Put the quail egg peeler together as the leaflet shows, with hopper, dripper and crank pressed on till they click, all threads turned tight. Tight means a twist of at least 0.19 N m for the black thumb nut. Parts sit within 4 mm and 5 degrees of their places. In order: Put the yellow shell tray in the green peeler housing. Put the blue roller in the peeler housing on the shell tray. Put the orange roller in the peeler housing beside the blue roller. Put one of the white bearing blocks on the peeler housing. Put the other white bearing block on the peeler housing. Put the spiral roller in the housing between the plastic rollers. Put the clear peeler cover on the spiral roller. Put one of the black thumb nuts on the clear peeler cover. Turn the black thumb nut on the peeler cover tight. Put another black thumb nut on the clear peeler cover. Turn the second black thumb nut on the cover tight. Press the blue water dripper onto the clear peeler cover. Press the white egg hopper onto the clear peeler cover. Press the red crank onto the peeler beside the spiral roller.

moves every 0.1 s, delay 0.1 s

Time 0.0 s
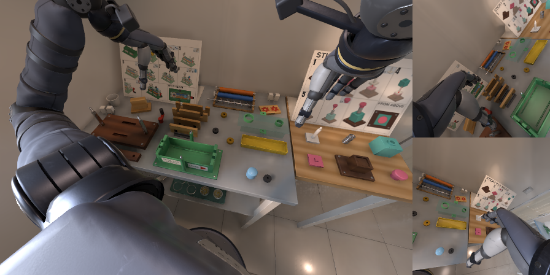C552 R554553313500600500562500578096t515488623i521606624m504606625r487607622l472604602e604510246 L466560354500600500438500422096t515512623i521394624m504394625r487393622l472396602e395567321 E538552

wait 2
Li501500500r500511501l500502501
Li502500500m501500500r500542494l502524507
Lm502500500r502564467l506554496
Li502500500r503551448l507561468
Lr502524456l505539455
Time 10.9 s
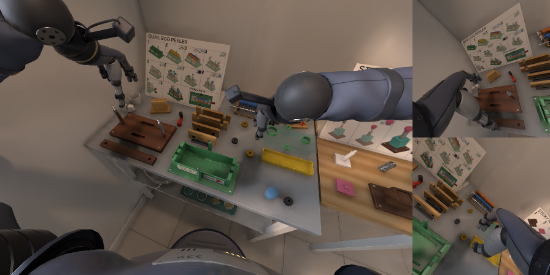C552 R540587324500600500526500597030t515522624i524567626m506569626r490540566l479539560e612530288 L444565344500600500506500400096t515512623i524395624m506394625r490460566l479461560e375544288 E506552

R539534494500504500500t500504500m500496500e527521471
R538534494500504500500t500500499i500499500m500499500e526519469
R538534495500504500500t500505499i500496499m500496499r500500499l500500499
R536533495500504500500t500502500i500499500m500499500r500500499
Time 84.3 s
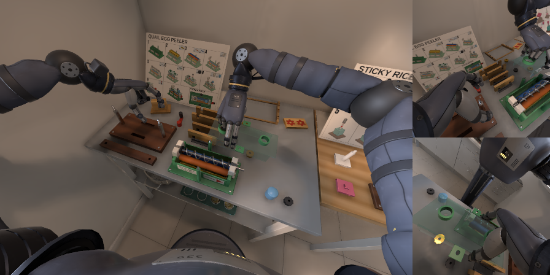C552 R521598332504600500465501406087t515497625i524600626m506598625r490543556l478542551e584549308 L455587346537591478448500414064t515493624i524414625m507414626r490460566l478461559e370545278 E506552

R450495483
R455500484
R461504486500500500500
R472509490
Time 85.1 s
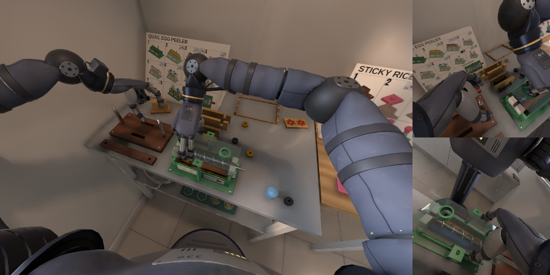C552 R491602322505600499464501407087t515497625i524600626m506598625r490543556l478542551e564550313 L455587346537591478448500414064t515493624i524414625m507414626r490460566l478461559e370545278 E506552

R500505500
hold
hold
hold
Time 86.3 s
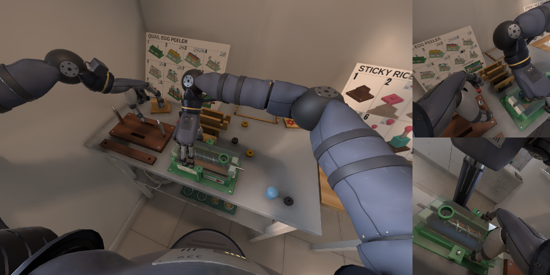C552 R491611322511599494464499407087t515497625i524600626m506598625r490543556l478542551e559556313 L455587346537591478448500414064t515493624i524414625m507414626r490460566l478461559e370545278 E506552

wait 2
Rt501518501i499491502m500489500
Rt499500500i500499500m500499500
Rt500499500i500501500m500502500
R500500500t500498500i500502499m500503500
Rt500498500m500504500
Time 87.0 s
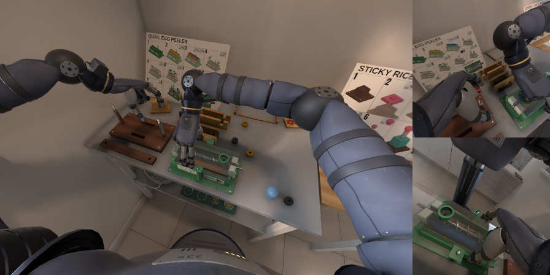C552 R491611322512599494464499407092t515494624i524602625m506600625r490543556l478542551e559556313 L455587346537591478448500414064t515493624i524414625m507414626r490460566l478461559e370545278 E506552

Rt500495499i500502499m500506500r500499502l500499501
Rt500495499r500497503l501497503
Ri500502500r500498506l501498505
Ri500502500r500499504
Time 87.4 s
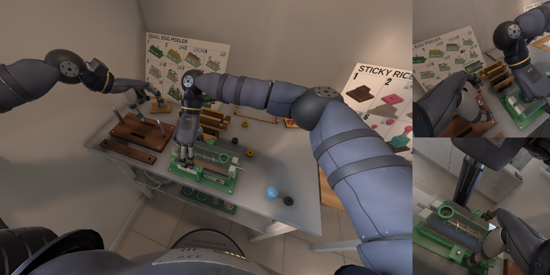C552 R491611322512599494464499407096t515489623i524604624m506606625r490540558l478539553e559556313 L455587346537591478448500414064t515493624i524414625m507414626r490460566l478461559e370545278 E506552

Rt500499500r500500503l500500502
Rr500500502l500500502
R500495500r500500502
R500484500r500500502e502489500
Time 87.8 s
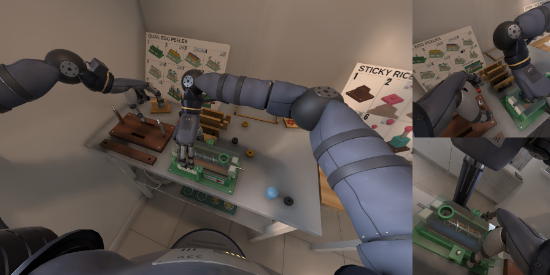C552 R491611322512599494464499407096t515488623i524605625m506606625r490540563l478539557e559556313 L455587346537591478448500414064t515493624i524414625m507414626r490460566l478461559e370545278 E506552

R503476501t500509502i500492501m500492500r500500503l501500503e504485500
R508476504501500501500t500514502i500488501m500488500e507486500 Le500498500
R514482509t500514501i500490500m500488500
R520491513501500502500i500495498m501488500
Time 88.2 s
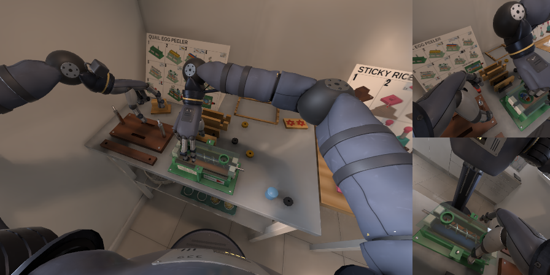C552 R493602323511599495464500407084t514497625i523594627m506597625r490540566l479539559e561551313 L455587346537590478448500414064t515493624i524414625m507414626r490460566l478461559e370545278 E506552

R528497519501500502500i500493499m501488500
R537501524501500503500i500489500m500488500
R542503528501500504500t500502498i500488500m500488500e526501496
R544506529501500503500t500508499i500489500m500493500e523500496
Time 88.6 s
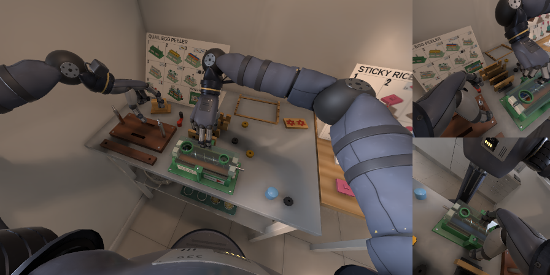C552 R506601332506600497464499407064t515504625i523584626m506583625r490540566l479539560e569551312 L455587346537590478448500414064t515493624i524414625m507414626r490460566l478461559e370545278 E506552

R543508528502500502500t500511500i500495500m500495500e519501496
R540512526502500503500t500511500i500495500m500496500
R534514522502500503500t500501500i500498500m500498500
R527514518501500502500t501505499i500495499m500495499r500500498l500500499
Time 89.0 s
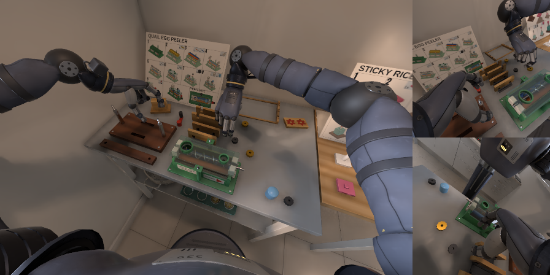C552 R524605344501600499464500407045t515515624i523575626m506575625r490540566l479539560e578551310 L455586346537591478448500414064t515493624i524414625m507414626r490460566l478461559e370545278 E506552

R519513512501500501500t500504500i500499500m500499500r500501500l500500499
R511517507t500505500i500498500m500498500r500500499
R505516503t500501500i500502500m500502500r500500501l500500501
R501509501t500501500i500501500m500501500
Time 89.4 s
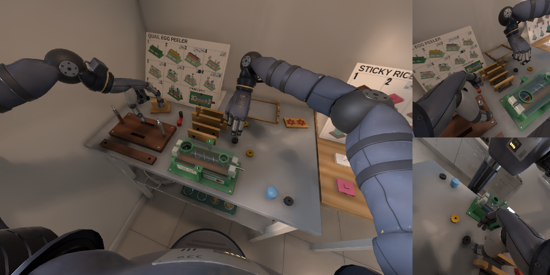C552 R531612349500600500464500407039t515519624i523573625m506573625r490540565l479539559e580555310 L455586346537591478448500414064t515493624i524414625m507414626r490460566l478461559e370545278 E506552

R500503500
hold
R500500500
hold
hold
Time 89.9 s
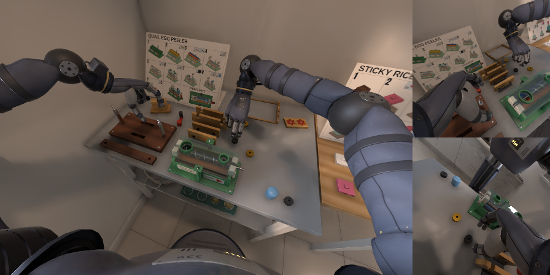C552 R531613349500600500464500407040t515519624i524574625m506574625r490540566l479539560e580557310 L455586346537591478448500414064t515493624i524414625m507414626r490460566l478461559e370545278 E506552

R500513500e498504500
R500527500e495510501
R500533500
R499531500
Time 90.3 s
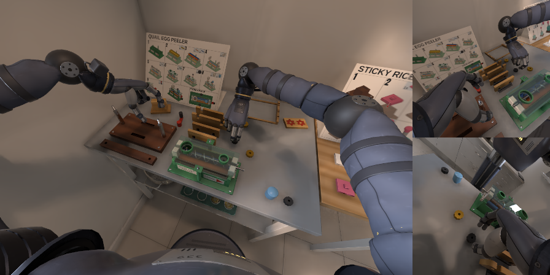C552 R531621349500600500464500407040t515520624i524574625m506574625r490540566l479539560e579559310 L455587346537591478448500414064t515493624i524414625m507414626r490460566l478461559e370545278 E506552

R499524500
R500517499t500504500i500496500m500496500
R501509499t500505500i500495500
R500503500m500495500
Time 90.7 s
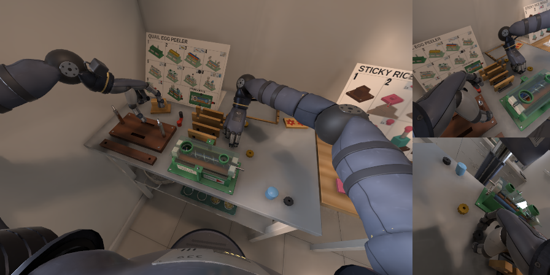C552 R531630349500600500464500407038t515520624i523573625m506573625r490540566l479539560e577565310 L455587346537591478448500414064t515493624i524414625m507414626r490460566l478461559e370545278 E506552

Rt500504500i500495500m500495500
R500500500t500503500i500495500m500495500
Rt500504500i500495500m500495500
Rt500504500i500495500m500495500
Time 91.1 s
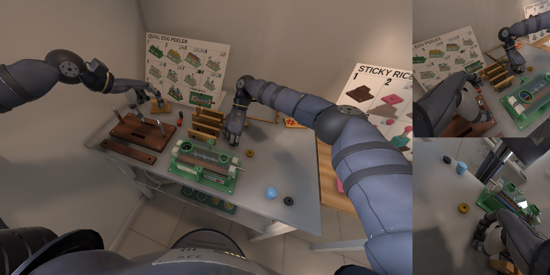C552 R531631349500600500464500407025t515526624i524566625m506566625r490540566l479539560e576565310 L455587346537591478448500414064t515493624i524414625m507414626r490460566l478461559e370545278 E506552

Rt500504500i500495500m500495500
Rt499500500i500499500m500499500
Rt500506499i500498499m500498499r500500499l500500499
Rt501512497i499496498m500496498r500500497l501500497
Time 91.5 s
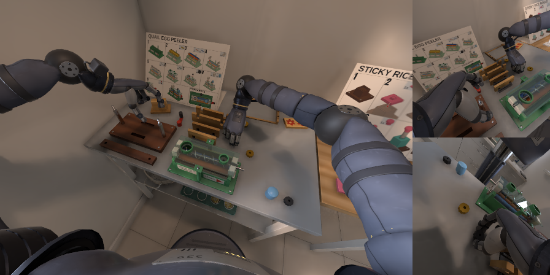C552 R531631349500600500464500407022t515526625i524563626m506563626r490540566l479539560e576565310 L455587346537591478448500414064t515493624i524414625m507414626r490460566l478461559e370545278 E506552

R500498500t501516495i499494498m499494497
R500488499t501514496r500500497l501501497
R499477498t501514496i499492498m500492497r500500497l501500497
R495472494e507484501
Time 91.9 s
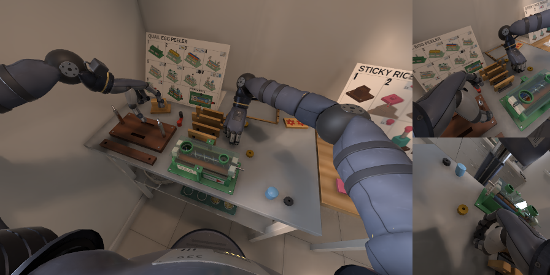C552 R531627349500600500464500407019t516529624i524563625m506563625r490540563l479540556e577564309 L455587346537591478448500414064t515493624i524414625m507414626r490460566l478461559e370545278 E506552

R489473488r500500497l500500498e508484500
R484471481e510484499
R480469476r500501497l500500498
R477467473
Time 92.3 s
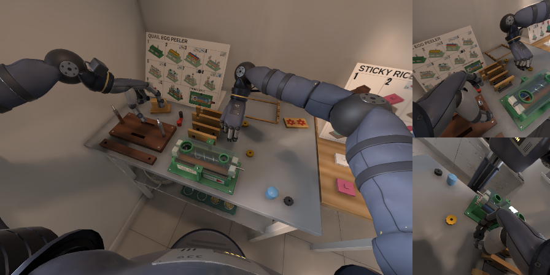C552 R526615343500600501464501407019t516529624i524563625m507563625r490540560l479540554e581557309 L455586346537591478448500414064t515493624i524414625m507414626r490460566l478461559e370545278 E506552

R475468471r500501498l500501498
R475474470
R474481470e498491501
R471487467r499501499l500501499e495492502
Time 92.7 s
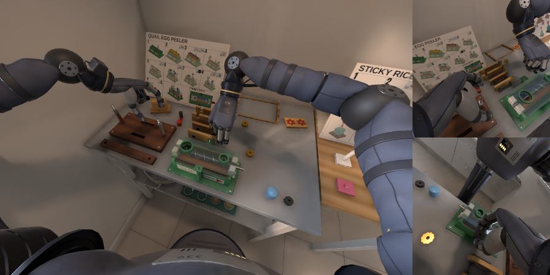C552 R516603332500600501464501407019t516529624i524563625m507563625r490541557l479540552e583552309 L455586346537591478448500414064t515493624i524414625m507414626r490460566l478461559e370545278 E506552

R468490464e491496503
R467493461e490499503
R468495462r500501499e486498504
R473496468e488496503
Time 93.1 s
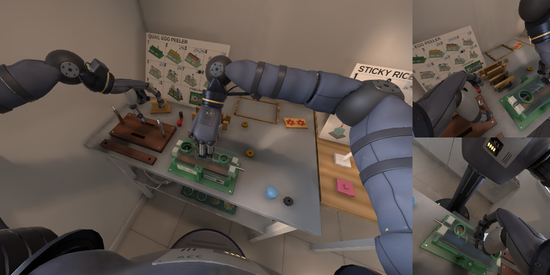C552 R501599314500600501464501407019t516529624i524563625m507563625r490542556l478541551e580550310 L455587346537591478448500414064t515493624i524414625m507414626r490460566l478461559e370546278 E506552

R480497476
R489498487
R495499495
hold
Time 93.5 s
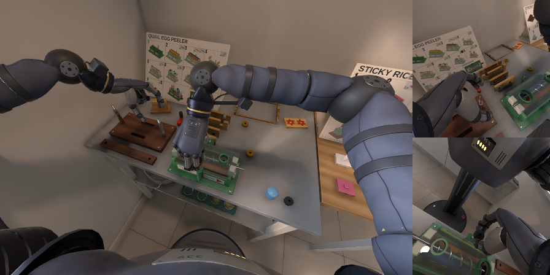C552 R494597306500600501464501407019t516529624i524563625m507563625r490542556l478541551e575549311 L455587346537591478448500414064t515493624i524414625m507414626r490460566l478461559e370545278 E506552

hold
hold
R500506500
R500513500
R500515500
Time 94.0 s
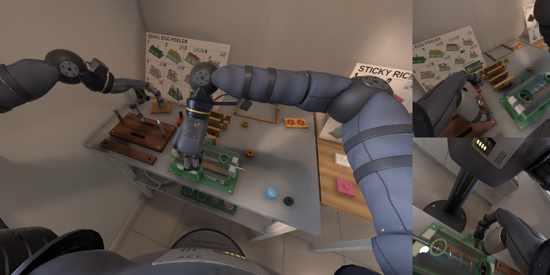C552 R494598306500600500464500407019t516529624i524563625m507563625r490542556l478541551e575549311 L455587346537591478448500414064t515493624i524414625m507414626r490460566l478461559e370545278 E506552

R500514500
R500511500
R500508500
R500505499
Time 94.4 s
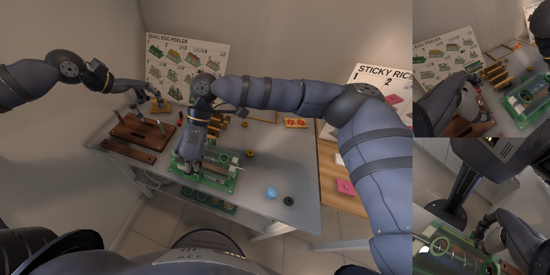C552 R493604306500600500464500407019t516529624i524563625m507563625r490542556l478541551e574553311 L455587346537591478448500414064t515493624i524414625m507414626r490460566l478461559e370545278 E506552

hold
R500501500
hold
R500501500500503500500e504498499
R500501500500521500500e520497495
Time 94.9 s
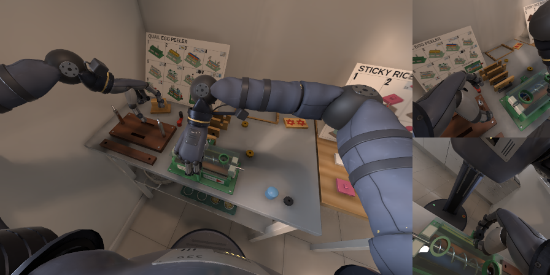C552 R494605306500600500464500407019t516528624i524562625m507563625r490542556l478541551e574554311 L455587346537591478448500414064t515493624i524414625m507414626r490460566l478461559e370545278 E506552

R500502500500540500500e533493491
R500501501500549501500
R500501501500550501500
R500501501500546501500e528476487
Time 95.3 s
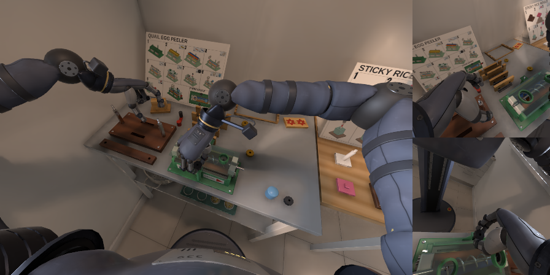C552 R493605306500600500419500441019t516529624i524562625m507563625r490542556l478541551e586550308 L455586346537591478448500414064t515493624i524414625m507414626r490460566l478461559e369545278 E506552

R500501501500541501500e517463489
R500501501500537501500
R500501501500533500500e500461493
R500501501500530500500
